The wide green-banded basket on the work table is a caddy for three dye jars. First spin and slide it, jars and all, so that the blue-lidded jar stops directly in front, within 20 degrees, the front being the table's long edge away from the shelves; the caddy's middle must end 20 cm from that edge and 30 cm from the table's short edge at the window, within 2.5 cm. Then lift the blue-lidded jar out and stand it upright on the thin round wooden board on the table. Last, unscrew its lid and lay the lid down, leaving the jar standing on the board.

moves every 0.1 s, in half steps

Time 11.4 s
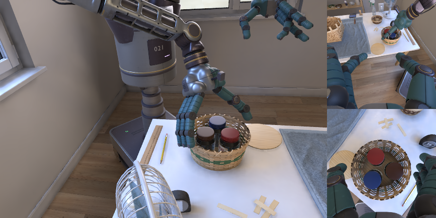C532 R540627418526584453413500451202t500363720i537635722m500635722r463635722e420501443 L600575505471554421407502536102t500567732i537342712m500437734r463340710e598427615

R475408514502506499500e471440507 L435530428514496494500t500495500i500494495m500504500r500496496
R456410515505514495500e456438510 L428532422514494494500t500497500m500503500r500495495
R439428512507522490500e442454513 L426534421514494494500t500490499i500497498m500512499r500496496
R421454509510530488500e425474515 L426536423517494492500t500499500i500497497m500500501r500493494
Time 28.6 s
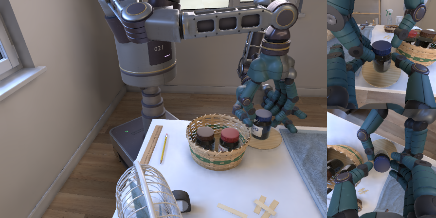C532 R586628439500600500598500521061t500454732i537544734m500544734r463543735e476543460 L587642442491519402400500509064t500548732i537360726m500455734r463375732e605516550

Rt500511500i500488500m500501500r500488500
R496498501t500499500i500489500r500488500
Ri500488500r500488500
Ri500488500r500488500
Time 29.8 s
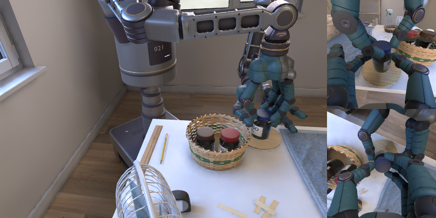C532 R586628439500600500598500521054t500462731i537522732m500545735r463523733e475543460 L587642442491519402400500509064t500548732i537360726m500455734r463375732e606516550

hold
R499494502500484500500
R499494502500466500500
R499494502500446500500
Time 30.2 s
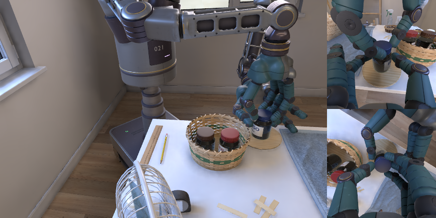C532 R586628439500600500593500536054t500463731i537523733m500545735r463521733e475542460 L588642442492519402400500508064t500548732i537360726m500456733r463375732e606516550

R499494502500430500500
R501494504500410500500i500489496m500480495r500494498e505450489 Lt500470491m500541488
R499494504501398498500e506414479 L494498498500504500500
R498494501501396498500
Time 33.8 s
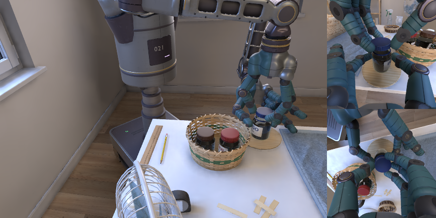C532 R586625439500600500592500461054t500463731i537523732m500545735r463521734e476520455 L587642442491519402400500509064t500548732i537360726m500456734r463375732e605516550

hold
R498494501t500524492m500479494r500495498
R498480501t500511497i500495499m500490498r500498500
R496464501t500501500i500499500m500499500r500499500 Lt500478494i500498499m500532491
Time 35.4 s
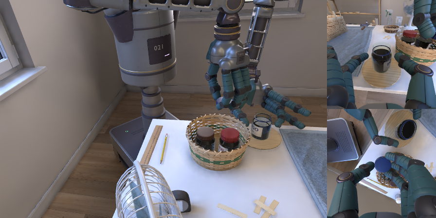C532 R548616448501600499544498410057t500461731i537524733m500546735r463522734e438512444 L587642442491519402400500509093t500562732i537341711m500440735r463338709e605516550

R424500518503538503500t500507498i500498500m500495499 L500496516i500494494m500497500
R426498519503540503500t500506499e438502497 L504490532i500494494
R426498519503540503500t500505499i500499500e438504499 L506486554t500505500i500496496m500496500
R424498518503538503500t500504499m500496499e439506502 L505484570t500503500m500498500
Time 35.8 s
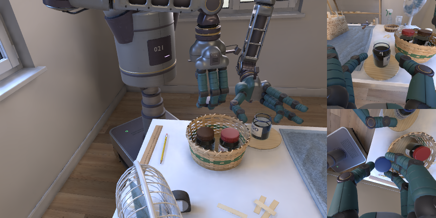C532 R533616452501600499516499401056t500462731i537524734m500546735r463522734e423511443 L588641450492520402400500509101t500566732i537343713m500437735r463337707e607515553

R427496517501538502500t500503499i500500501 L507474585504500501500t500506500i500496496m500494500
R426498519503538503500t500502499m500497499r500499499 L508466591508502500500t500502500i500496496m500498500
R426498519503538503500t500502500e442498507 L508456591517502499500t500506500i500492493m500494500
R426498519503538503500t500502500i500501500r500500501e442504509 L507446585525502499500t500505500
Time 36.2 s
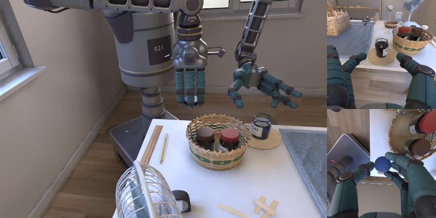C532 R518616456501600499488499401057t500461732i537524734m500546735r463521734e409509445 L589634469492529405400500508110t500570732i537342713m500432735r463336707e612502560

R426498519501538502500r500500501e441502511 L508438577530502498500m500496500
R427504517502538501500m500498500e440506514 L505436570532504496500i500494494
R442532515502530501500e455522512 L504440561532504496500i500496496
R457566511501520502500t500501500r500501500e477542508 L504450553528502497500i500496496
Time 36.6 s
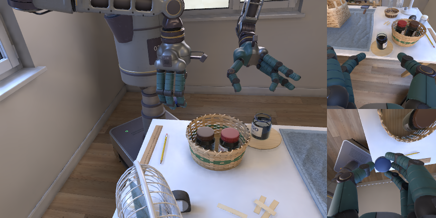C532 R505618458501600499466500406057t500461732i537524734m500547735r463522735e395510447 L591624482493547412400501508115t500573732i537340710m500430735r463336707e608471563

R479596509501510502500e501562504 L503468540521502500500i500494495
R495598503i500501500m500498500e512562503 L504474524513502499500
R499590502e513558504 L503486513508502500500i500497497
R499574502t500500499e513548504
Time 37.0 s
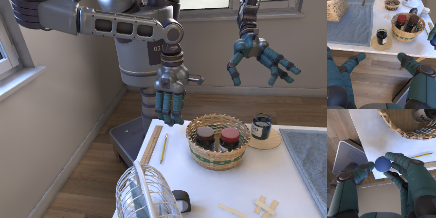C532 R502641459499600500461500408058t500461732i537525734m500547735r463522734e395523449 L591619488493558419400500509115t500573732i537335706m500430735r463336707e603458566

R499550502i500502500e507536504
R499534502
R499524502t500502500i500501500m500497499
R499520504t500505499i500498500m500496499r500499500
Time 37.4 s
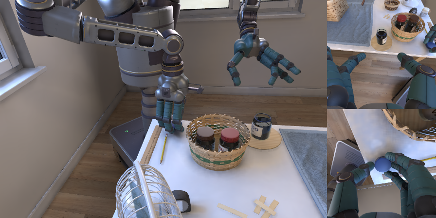C532 R502649459500600500461500408058t500460731i537525734m500547735r463522734e396528449 L591619488493558419400500509115t500573732i537336706m500430735r463336707e603458566

R499510502t500507498i500497499m500495499r500497499
hold
R499498502t500505499
Ri500498500r500499500
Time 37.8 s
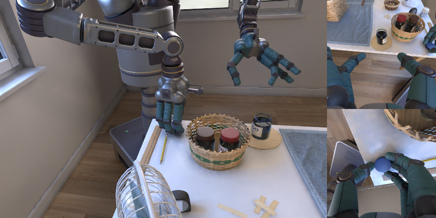C532 R502650459500600500461500408056t500462731i537524733m500546735r463521734e396529449 L591619488493558419400500509115t500573732i537336706m500430735r463336707e603458566

hold
Rt500504500m500496500
Ri500499500m500497500
Rt500503500 L500498500
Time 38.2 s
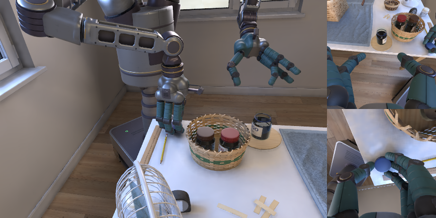C532 R502650459500600499461499408057t500461732i537524734m500546735r463522734e396529449 L591619488493558419400500509115t500573732i537336706m500430735r463336707e603458566

Rt500502499i500500499m500498499r500500499
Rt500501499i500500499r500501500
Ri500501500 L499496502
Ri500500501m500498500
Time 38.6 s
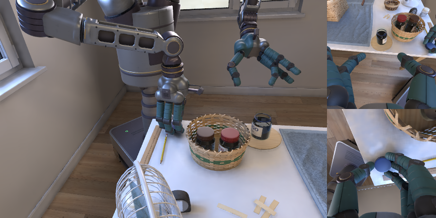C532 R502650459500600500461500408057t500461732i537525733m500547734r463522734e396529449 L592619488493558419400500509115t500573732i537336706m500430735r463336707e603458566

Rt500501500i500499500m500499500
R500500500t500501500i500500499m500499500
R500502500t500499500i500501499m500501500r500501500
Rt500498500i500503500m500502500r500502500
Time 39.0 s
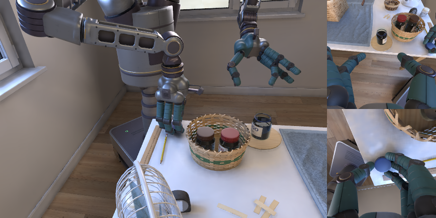C532 R502650459500600500461500408058t500461732i537525733m500547734r463522734e396529449 L591619488493558419400500509115t500573732i537336706m500430735r463336707e603458566

Rt500497500i500503500m500503500r500503500
Rt500496500i500504500m500504500r500504500
Rt500489500i500516501m500511500r500516500
Rt500484500i500521501m500515500r500525500
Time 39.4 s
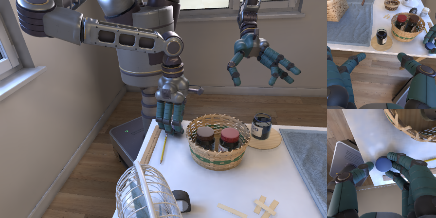C532 R503651459500600500462500408070t500455731i537535734m500553734r463532734e397529449 L592619488493558419400500509115t500573732i537336706m500430735r463336707e603458566

Rt500484500i500522501m500514500r500526500
Rt500488501i500510501m500511501r500515501
R498494501t500498501m500501501r500505501
R498480501t500503501i500499501m500490501r500499501e500498500
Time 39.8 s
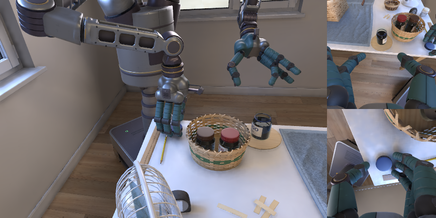C532 R502650459500600499461499408091t500443732i537550735m500563735r463551735e397529449 L592619488493558419400500509115t500573732i537336706m500430735r463336707e603458566

R499458502t500504500i500501500r500499500e494486498
R499434502i500500499m500500499r500499500e497466495
R499418502i500501500m500504500e498452493
R498406499t500500499i500502500m500502500r500501500e500446494
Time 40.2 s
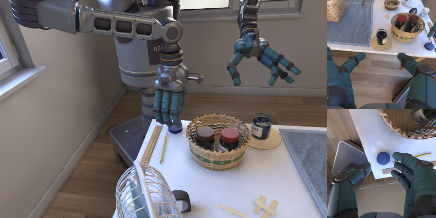C532 R502639459501600499461499408084t500446732i537549734m500558735r463550735e394522449 L591619488493557419400500509115t500573732i537336706m500430735r463336707e603458566

R499400504500500500500t500496500i500506500r500505500e493446496
R496398507497500497500t500495500i500506500m500497500r500506500e485444500
R490410514491502493500t500494500i500506500m500499500r500507500e474448505
R484428520484500489500t500495500i500505500m500501500r500505500e464456511
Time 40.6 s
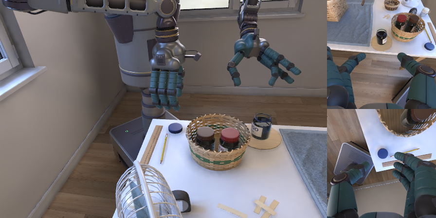C532 R502619460503600495461497408087t500442732i537556734m500557735r463555735e390510449 L592619488492557419400500509115t500573732i537336706m500430735r463336707e603458566

R483450522484500489500m500502500e466472511
R488468520490500491500r500502500
R495482511495500495500
hold
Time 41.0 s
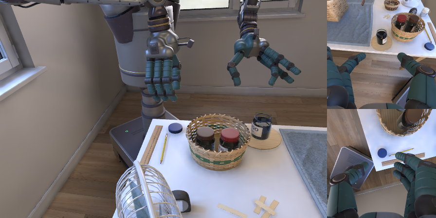C532 R499611464511598486461491409091t500439732i537559734m500558735r463558735e383505451 L592619488493557419400500509115t500573732i537336706m500430735r463336707e603458566

hold
hold
hold
hold
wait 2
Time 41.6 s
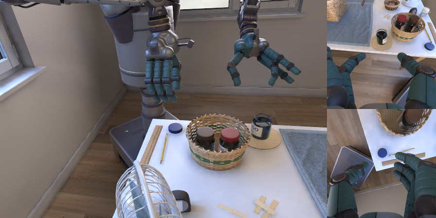C532 R499611464510599487461492408091t500439732i537559734m500558735r463558735e383505451 L591619488493558419400500509115t500573732i537336706m500430735r463336707e603458566

R501498502498500499500
hold
hold
hold
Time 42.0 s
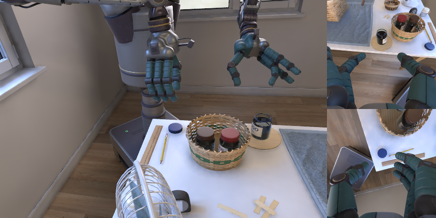C532 R500611464510598486461491409091t500439732i537559734m500558735r463558735e384505451 L592619488493558419400500509115t500573732i537336706m500430735r463336707e603458566

hold
hold
hold
hold
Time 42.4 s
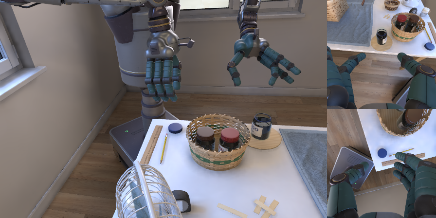C532 R500611464510598486461491409091t500439732i537559734m500558735r463558735e384505451 L592619488493558419400500509115t500573732i537336706m500430735r463336707e603458566

hold
hold
hold
hold
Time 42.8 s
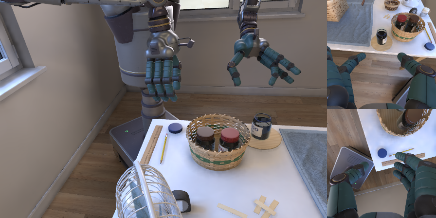C532 R500611464510598486461491409091t500439732i537559734m500558735r463558735e384505451 L592619488493558419400500509115t500573732i537336706m500430735r463336707e603458566

done
